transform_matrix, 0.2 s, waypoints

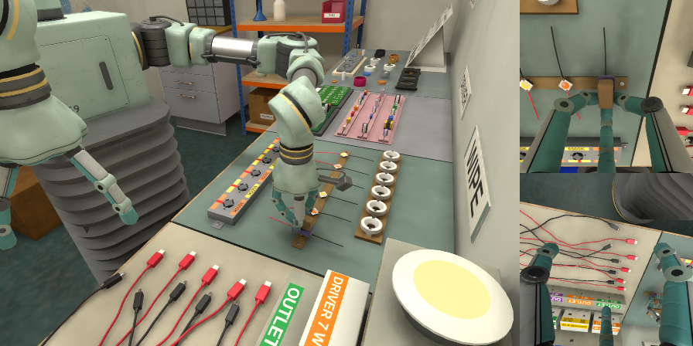R 433 -133 224, 0 0 -100, 0 100 0, 142, tips 0 -82 147, 71 41 147, -71 41 147. L 538 195 43, 0 0 -100, 76 -65 0, 10, tips 0 17 146, 13 -10 146, -6 -3 142. Base. Camera 837 -156 470, -62 55 -56, 69 72 -6
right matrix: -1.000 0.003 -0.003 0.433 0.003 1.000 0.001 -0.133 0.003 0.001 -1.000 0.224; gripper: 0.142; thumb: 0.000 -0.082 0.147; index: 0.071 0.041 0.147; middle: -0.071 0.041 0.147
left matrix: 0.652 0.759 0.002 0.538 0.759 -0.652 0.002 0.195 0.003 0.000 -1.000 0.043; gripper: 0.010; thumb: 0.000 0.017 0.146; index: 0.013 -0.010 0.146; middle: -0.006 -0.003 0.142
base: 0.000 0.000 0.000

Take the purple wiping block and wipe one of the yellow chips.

right matrix: -1.000 0.003 -0.004 0.433 0.003 1.000 0.001 -0.133 0.004 0.001 -1.000 0.224
left matrix: 0.652 0.758 -0.002 0.539 0.758 -0.652 0.001 0.195 -0.001 -0.002 -1.000 0.042; gripper: 0.000; thumb: 0.001 -0.005 0.134; index: -0.005 0.014 0.129; middle: 0.005 0.004 0.134
